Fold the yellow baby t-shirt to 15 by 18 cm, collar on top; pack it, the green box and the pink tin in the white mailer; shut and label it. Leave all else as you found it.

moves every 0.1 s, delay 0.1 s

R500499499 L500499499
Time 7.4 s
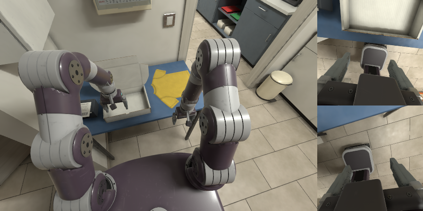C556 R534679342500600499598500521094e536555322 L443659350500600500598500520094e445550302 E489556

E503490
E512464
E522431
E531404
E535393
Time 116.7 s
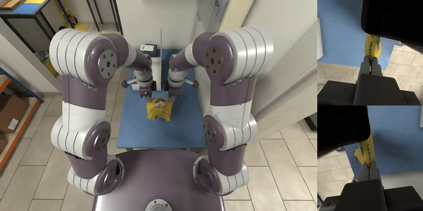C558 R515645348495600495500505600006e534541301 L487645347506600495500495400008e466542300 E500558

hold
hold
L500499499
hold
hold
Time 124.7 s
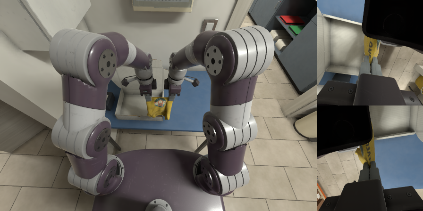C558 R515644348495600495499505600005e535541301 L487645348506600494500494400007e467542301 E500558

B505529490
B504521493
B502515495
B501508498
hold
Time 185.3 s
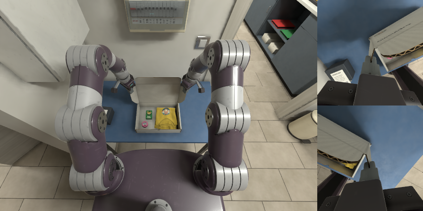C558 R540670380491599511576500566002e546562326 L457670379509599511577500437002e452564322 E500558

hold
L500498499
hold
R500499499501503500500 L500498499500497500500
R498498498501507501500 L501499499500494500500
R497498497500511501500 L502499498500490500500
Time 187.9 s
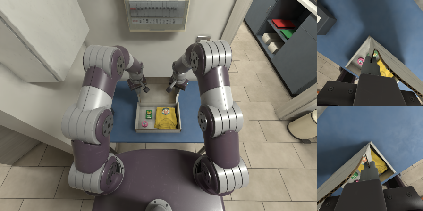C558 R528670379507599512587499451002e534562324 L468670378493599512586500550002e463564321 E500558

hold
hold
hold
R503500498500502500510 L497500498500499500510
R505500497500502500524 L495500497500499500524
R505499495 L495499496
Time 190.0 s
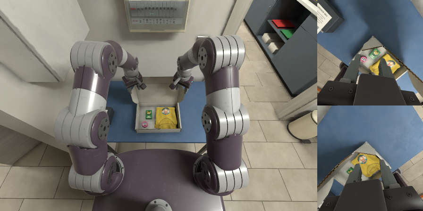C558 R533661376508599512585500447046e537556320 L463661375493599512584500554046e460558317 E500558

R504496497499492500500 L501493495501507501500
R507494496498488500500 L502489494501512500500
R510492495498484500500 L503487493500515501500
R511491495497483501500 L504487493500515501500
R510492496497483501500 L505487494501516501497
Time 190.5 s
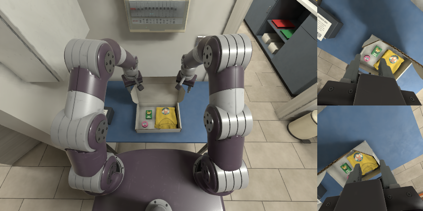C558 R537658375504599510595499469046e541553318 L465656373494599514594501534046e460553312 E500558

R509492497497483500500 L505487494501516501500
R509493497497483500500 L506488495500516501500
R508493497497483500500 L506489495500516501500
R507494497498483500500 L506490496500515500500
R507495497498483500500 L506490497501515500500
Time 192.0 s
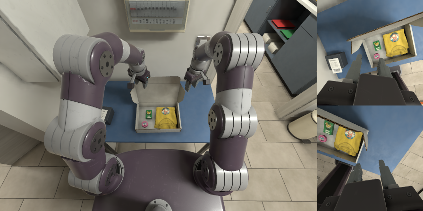C558 R544653374499600500577501564043e546554319 L477644372498597523585513448040e464547304 E500558

R500500502500483499500 L512495504502515503500
R500500502500483500500 L511496504502515503500
R500500503500483500500 L511497504502515503497
R501499503500483500500 L512497505502515503500
R501499504500483500500 L512497505502516503500
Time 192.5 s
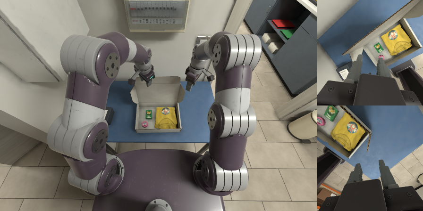C558 R545654376500600499552501585043e546555320 L484642375499597526565520427037e466548305 E500558

R500500505501483500500 L511498505502516503500
R500501505501482500500 L510499505502515503500
R500500505500482500500 L511499506502515502500
R500500506500483500500 L511499507502516501500
R500501506500483500500 L511499507502516501500
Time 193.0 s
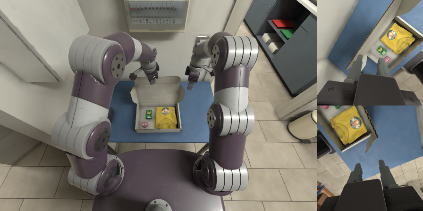C558 R545654380499600499521501598043e546557322 L490642379503596529539526412037e468549306 E500558

R500501506501483500500 L511499507502515501500
R500501506501483500500 L510500508502515501500
R500501507500483499500 L510500509502515501500
R500501507500484499500 L509500508502514501500
R499501506501486500500 L508500507502513501500
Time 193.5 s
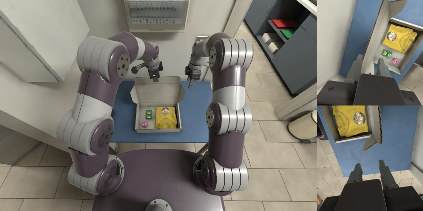C558 R545655384500600499491501600043e546560325 L495642383509595530514529405037e470551309 E500558

R499501504501490500500 L506500505502510501500
R500500502500493500500 L504500503501506501500
R500499500500496500500 L502499501501503500500
hold
hold
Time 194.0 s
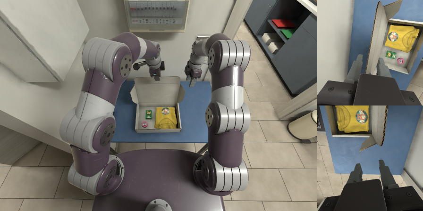C558 R545656386500600500476500597043e546562326 L498643386511594531501531405037e471553311 E500558

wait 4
L499499499
hold
hold
L498507503500499500497
L496516506500498500493
L497520507
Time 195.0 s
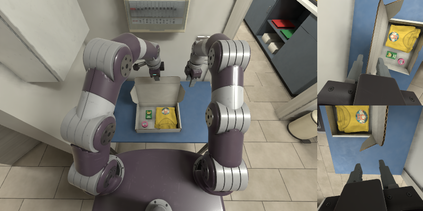C558 R545656386500600500477500597043e546562326 L497645387511594531502531405030e471554312 E500558

L499519506500499500492
L499517503
L499514500501500500492
L500508497504501499500
L500505494508501497495
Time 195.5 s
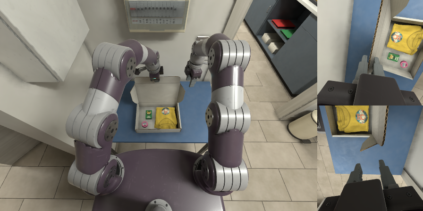C558 R545656386500600500477500597043e546562326 L497654389511594533503533406016e472560317 E500558

L500503493512502496500
L500503492515503496495
L499505492517503496500
L498506493518503496500
L499506494517503496500
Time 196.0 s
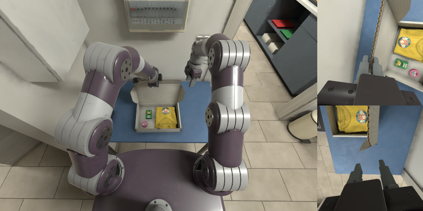C558 R545656386500600500477500597043e546562327 L497655387519582554502555416011e470556312 E500558

L499506495517503496500
L499505496518503497500
L498505496518504497500
L499504497518504498500
L499504497517503498500
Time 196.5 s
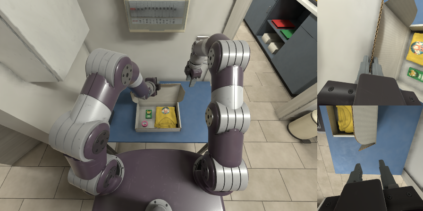C558 R545656386500600500477500597043e546562327 L497656384528559576502578438010e470559311 E500558

L499503498511501499500
hold
hold
L500502498507502500500
L500503496514503499500
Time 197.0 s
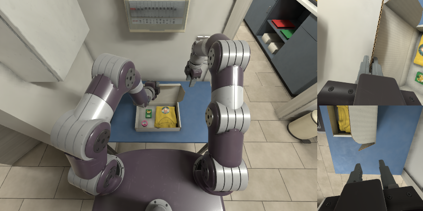C558 R545656386500600500477500597043e546562327 L497657384530546584501588452010e471565313 E500558

L499504496518502499500
L499504497518502499500
L500504497517502500500
L499505496516501500511
L499510496511501500500
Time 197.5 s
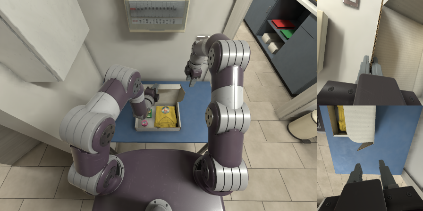C558 R545656386500600500477500597043e546562327 L497659382534518592501598481010e473581318 E500558

L499515497506501500518
L499515497502500500500
L499512498
L499510499
L499511499
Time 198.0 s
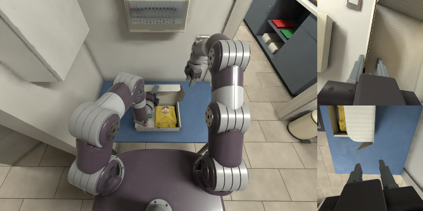C558 R545656386500600500477500597043e546562327 L497664382534512593501599487032e474589321 E500558

L499511500
L499511500
L499511499
L499511499
L499511499495500500508
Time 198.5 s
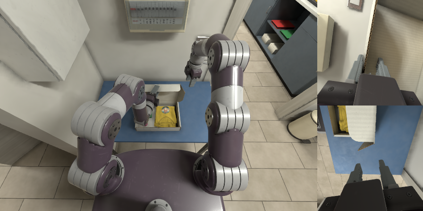C558 R545656386500600500477500597043e546563328 L497664382534509594501600490034e475591322 E500558

hold
hold
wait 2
L499510498
L499511498
L499512498
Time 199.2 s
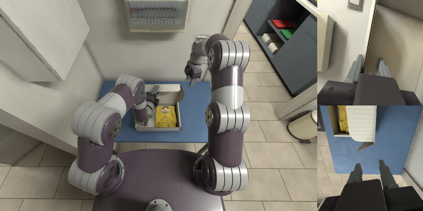C558 R545656386500600500477500597043e546563328 L497665382534509594501599490038e475591322 E500558

L499513498
L499514498495500501500
hold
L499512498
hold
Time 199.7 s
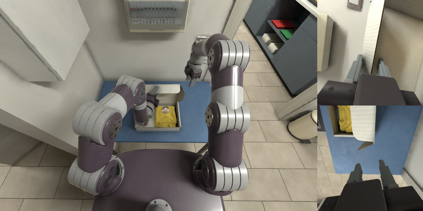C558 R545656386500600500477500597043e546563328 L497666382534509594501600490038e475593322 E500558

hold
hold
hold
hold
hold
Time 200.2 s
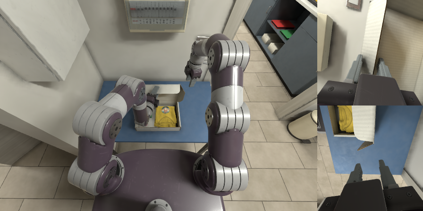C558 R545656386500600500477500597043e546563328 L497666382534509594501599490038e475593322 E500558

hold
hold
hold
hold
hold
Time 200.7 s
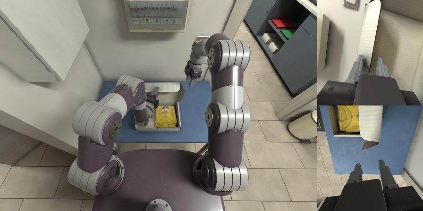C558 R545656386500600500477500597043e546562327 L497668381534512593500599487034e475593322 E500558

hold
hold
R499500500 L500498498
R499501500500500501500 L500493498498500500510
R500502500 L500487496498501500500
R500503499500500501500 L500482494497501500500
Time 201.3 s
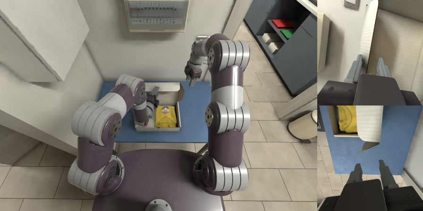C558 R545656386499600500477500597043e546563327 L497667381534513593500599486045e475591321 E500558

R499503499500500502500 L500480491495501500500
R499503499 L499480488494500500500
R499503499500499501500 L497481483491500499500
R500502499500499502500 L496482480488500499500
R500502500 L494485482486499500500
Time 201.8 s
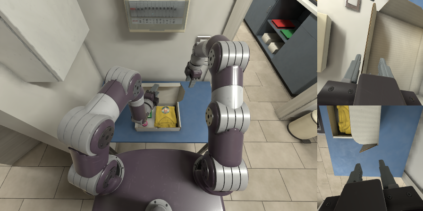C558 R545659386496600499476500597043e547564328 L496656374535525590501596473044e472571312 E500558

R499503500501500501500 L492490486485498501497
R499503500501500501500 L489493490485497502500
R499503500500500502500 L486494493485496503500
R500503500 L483495494484495504500
R500503500500500501500 L480496495484495505503
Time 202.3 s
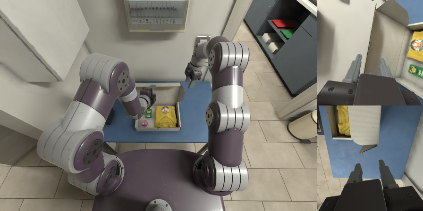C558 R545660387493600499476499597043e548565328 L492652369530547583500587450041e468557304 E500558

R499503500501500502500 L479496496484496506500
R499502500 L478497496483496506500
R500502499500500501500 L479498497483496506500
R499503499500500502500 L479498499484497507500
R499503500 L479499500484498507500
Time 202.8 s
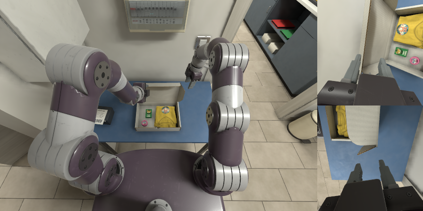C558 R545662387491600499476498597043e549567329 L480651367517575564497565424044e461546297 E500558

R500503500500500501500 L478500501484498507500
R500503500500500502500 L477500502484499507500
R499503500e502504502 L478501502483500506500e496495522
R499502500500500501500 L477502503484501506500
R500502500500500502500 L477504504485502505500
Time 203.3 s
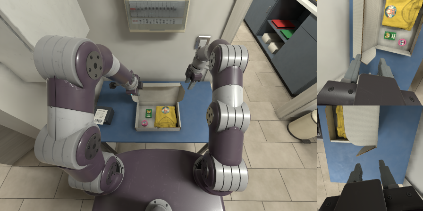C558 R544665388488599500476497597043e550569331 L468652368506593537492538408044e458544304 E500558

R500503499 L479503504486503504500
R500502499500499501500 L480502504487503503500
R499503499500499502500 L479504508489503501500
R499503500 L479506511490504499500
R500503500500500501500 L481508514490504497500
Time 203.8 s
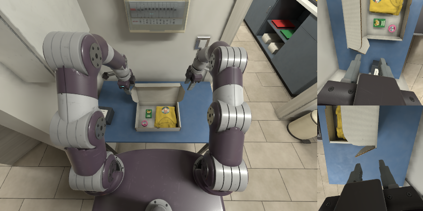C558 R544667388485599499475497597043e551570331 L458654371503599515485515402044e454549311 E500558

R500502500500500501500 L484509515492503495500
R499503499500500502500 L489511515495502494500
R499503499 L494512513497501495500
R500502499501500502500 L497515512499501495500
R500502499 L499517511500500495500
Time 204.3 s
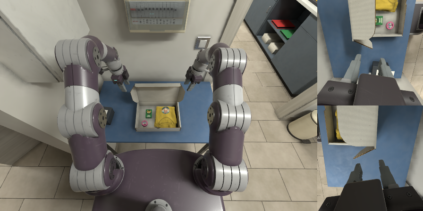C558 R544669388482598499475496597043e552572332 L450660380513599500481503402044e447563324 E500558

R500502499500500501500 L499518510500500495500
R500502500500500501500 L499517509500500496500
R500501500500500501500 L499514507501500497500
L500510504501500498500
L500504501
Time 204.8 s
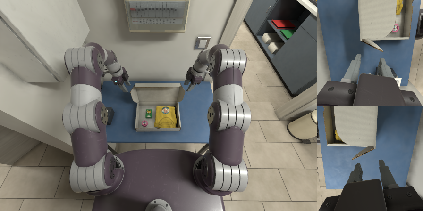C558 R544671388480598499475496597043e552573332 L450670385520598500481504402044e444571329 E500558

hold
R500500499 L500499499
R500500499
hold
hold
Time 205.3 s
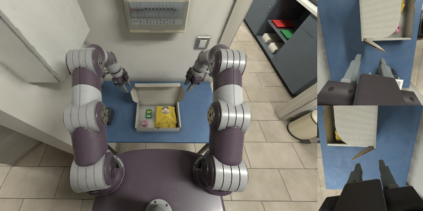C558 R544671389480598499475496597043e552573332 L450671385521598500481504402044e444572330 E500558

R500498501500500501487 L501499503500500500486
R499498502 L503498506
R496500500 L505500503
R494502498 L506501499501500500500
R493502496 L507501496
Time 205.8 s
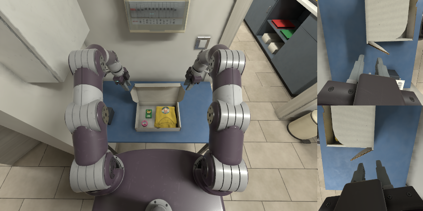C558 R543671389479598499475496597030e552574332 L451671387521598500481504402030e444573330 E500558

R492501495 L508501496
R490500495 L509501496
R490500496 L510500496
R490500496 L510500496
R490501495 L510500496
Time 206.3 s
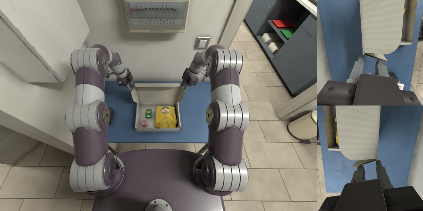C558 R538672387479598499475495597030e549573332 L456672386521598501481505402030e448572330 E500558

R492501493 L509501494
R494501492 L507502492
R496502488 L505502489
R497503486 L504503485
R498504484 L503504484
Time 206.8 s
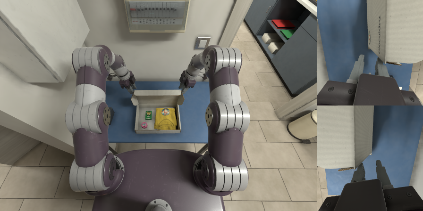C558 R535673383479598499475495597030e547570330 L460673381520598501481505402030e449570328 E500558

R498505484 L502505485
R499506484 L502506485
R499507484500500500503 L502507485500499499503
R499509485 L502508485
R499509486500500501504 L502509485
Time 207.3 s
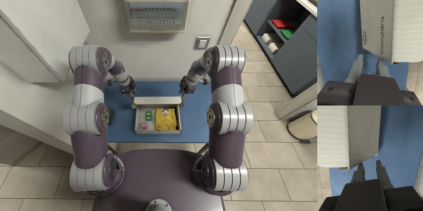C558 R535676376480598500474495597033e547568329 L460676374521598501481505402034e449568327 E500558

R499510486 L502509486
R499510486 L502510487
R499511487 L502510488
R499512488499501500503 L502511488499500500503
R499512488 L502512489
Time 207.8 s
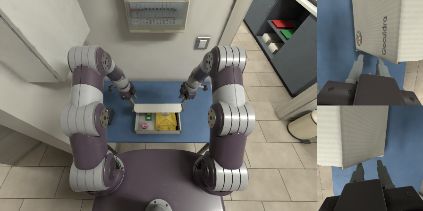C558 R535681369479598499474495597037e548568329 L460681367520598501480505402037e449567327 E500558

R499512490 L502512490
R498510492 L502510492500499499500
R498508495 L502508495
L502505497
hold
